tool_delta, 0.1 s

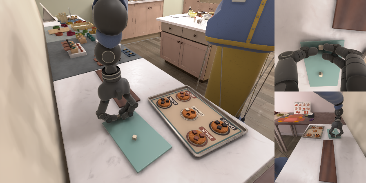R -91 421 423, 1 100 0, 87 0 49, 12, tips 0 -18 159, 15 17 161, -15 16 160. Camera 1219, -3 58 82, 100 5 0

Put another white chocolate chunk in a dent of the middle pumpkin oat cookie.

R500500500500500500494t500504499i500496499m500497500
